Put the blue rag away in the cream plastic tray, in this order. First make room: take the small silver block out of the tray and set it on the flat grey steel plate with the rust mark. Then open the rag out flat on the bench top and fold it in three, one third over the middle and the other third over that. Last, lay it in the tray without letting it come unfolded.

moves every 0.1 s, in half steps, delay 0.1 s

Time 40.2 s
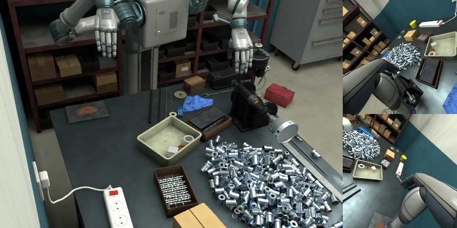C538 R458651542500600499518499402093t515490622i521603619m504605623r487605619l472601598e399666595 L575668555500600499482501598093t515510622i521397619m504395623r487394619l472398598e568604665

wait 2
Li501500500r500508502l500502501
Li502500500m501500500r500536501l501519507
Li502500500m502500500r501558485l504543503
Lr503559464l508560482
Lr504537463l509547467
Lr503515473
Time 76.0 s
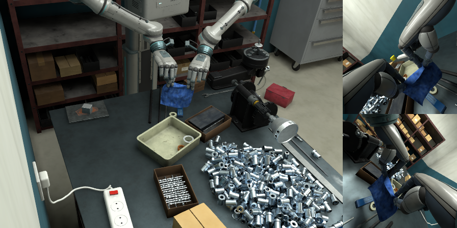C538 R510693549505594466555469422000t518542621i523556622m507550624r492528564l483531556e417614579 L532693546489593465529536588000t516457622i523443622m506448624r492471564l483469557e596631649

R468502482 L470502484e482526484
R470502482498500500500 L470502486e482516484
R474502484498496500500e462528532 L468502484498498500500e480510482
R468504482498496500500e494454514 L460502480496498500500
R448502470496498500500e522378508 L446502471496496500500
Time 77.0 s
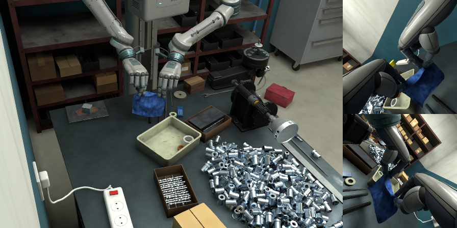C538 R482694533506592461559466427000t518542621i523556622m507550624r492528564l483531556e416592591 L505694531490591460523542588000t516457622i523443622m506448624r492471564l483469557e576641635

R412506453496494500500e508484508 L414504455494494500500e400526473
R422508461496496500500e500498502 L422508465494494500500e404522483
R448518488e506502492 L446516490
R474528518e516504484 L472528518
R494532536e522504480 L496534534
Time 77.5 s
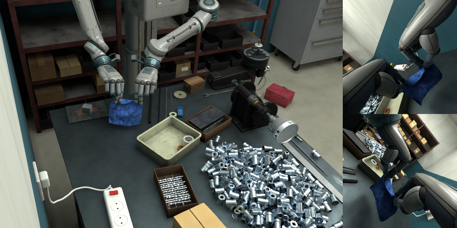C538 R462698524507591459562463431000t518542621i523556622m507550624r492528564l483531556e419588592 L485697523492590456520545587000t516457622i523443622m506448624r492471564l483469557e552647629

R502534540502500502500e524506476 L502536542
R502538540510500500500e534502472 L502538542510500500500
R498542542520500500500e546498470 L500542542522500500500
R500542542526500500500e534500478 L500540540526500500500
R502542542526500500500e514508486 L502542542526500500500
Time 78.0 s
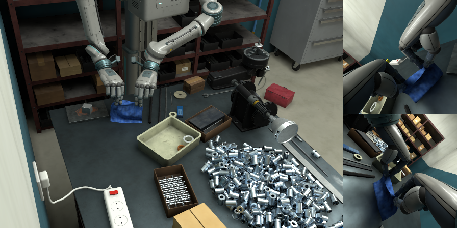C538 R462708535507594468562471427000t518542621i523556622m507550624r492528564l483531556e427588585 L485708534492593465519536591000t516457622i523443622m506448624r492471564l483469557e556650630

R502538540526500498500e502512490 L502540540526500498500
R500538538526500498500e498514492 L500538538526500498500
R500536532526500500500 L498536536526502500500
R500538532526500500500 L500538534526500500500
R502534524522500500500 L502532524522500500500
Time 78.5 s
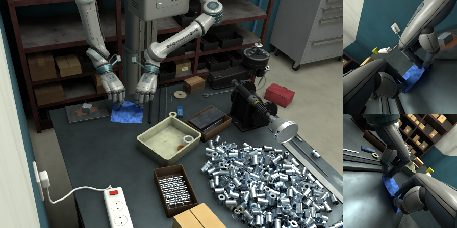C538 R462719546507599492562489422000t518542621i523556622m507550624r492528564l483531556e428591582 L485719546492599488520514597000t516457622i523443622m506448624r492471564l483469557e557650630

R502530516516500500500 L500528516518500500500
R498524508510500500500 L500524506
R500518504 L500518502506500498500
R500510500502500500500 L500512502
hold
